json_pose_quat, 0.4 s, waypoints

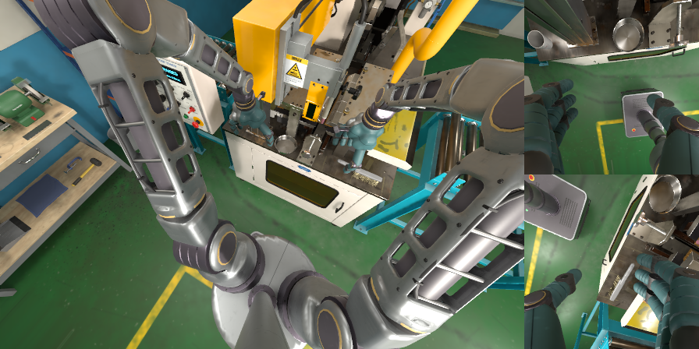R 678 -72 340, 3 7 -100, 90 43 6, 120, tips 0 -83 232, 37 66 235, 0 66 235, -37 66 235. L 592 375 321, 17 -3 -98, -12 -99 1, 161, tips 0 96 234, 37 -94 235, 0 -94 235, -37 -94 235. Camera 33 32 1124, 41 22 -89, 47 -88 0
{"right": {"position": [0.678, -0.072, 0.340], "rotation": [0.005, -0.535, -0.844, -0.036], "gripper": 0.120, "thumb": [0.000, -0.083, 0.232], "index": [0.037, 0.066, 0.235], "middle": [0.000, 0.066, 0.235], "ring": [-0.037, 0.066, 0.235]}, "left": {"position": [0.592, 0.375, 0.321], "rotation": [0.011, 0.994, -0.061, 0.089], "gripper": 0.161, "thumb": [0.000, 0.096, 0.234], "index": [0.037, -0.094, 0.235], "middle": [0.000, -0.094, 0.235], "ring": [-0.037, -0.094, 0.235]}}

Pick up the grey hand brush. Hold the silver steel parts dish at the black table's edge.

{"right": {"position": [0.710, -0.130, 0.255], "rotation": [0.003, -0.674, -0.737, -0.048], "gripper": 0.085, "thumb": [0.000, -0.065, 0.232], "index": [0.037, 0.047, 0.235], "middle": [0.000, 0.047, 0.235], "ring": [-0.037, 0.047, 0.235]}, "left": {"position": [0.648, 0.337, 0.235], "rotation": [0.010, 0.993, -0.063, 0.103], "gripper": 0.169, "thumb": [0.000, 0.100, 0.232], "index": [0.037, -0.097, 0.234], "middle": [0.000, -0.097, 0.234], "ring": [-0.037, -0.097, 0.234]}}
